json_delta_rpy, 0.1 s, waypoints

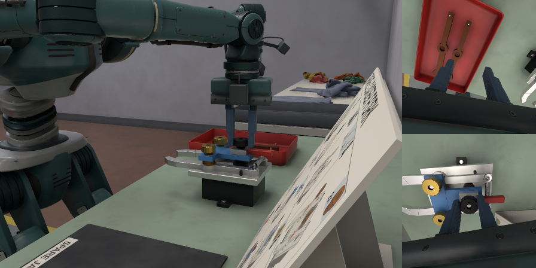R 520 -13 112, 0 0 -100, 99 15 0, 28. L 460 242 152, 0 0 -100, 14 -99 0, 51. Base. Camera 727 -672 294, -40 89 -24, 91 40 -2

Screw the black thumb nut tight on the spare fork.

{"right": {"position": {"x": 0.2, "y": -0.6, "z": 0.9}, "rotation": {"roll": -0.1, "pitch": 0.1, "yaw": -0.3}, "grip": 0.40}, "left": {"position": {"x": 0.0, "y": -0.5, "z": 0.2}}, "base": {"forward": -0.6, "left": -0.5, "turn_left": 0.0}}
